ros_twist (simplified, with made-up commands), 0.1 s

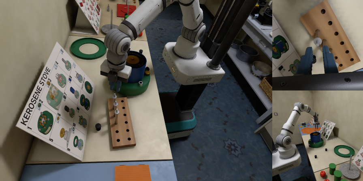R 583 349 175, 0 0 -100, -86 51 0, 18. Base. Camera 683 846 722, -25 -63 -73, -96 23 13

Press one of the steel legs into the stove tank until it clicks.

twist: {linear: {x: 0.001, y: 0.001, z: -0.066}, angular: {x: 0.00, y: 0.00, z: 0.00}}
gripper: {position: 0.018}
cmd_vel: {linear: {x: 0.000, y: 0.000}, angular: {z: 0.00}}
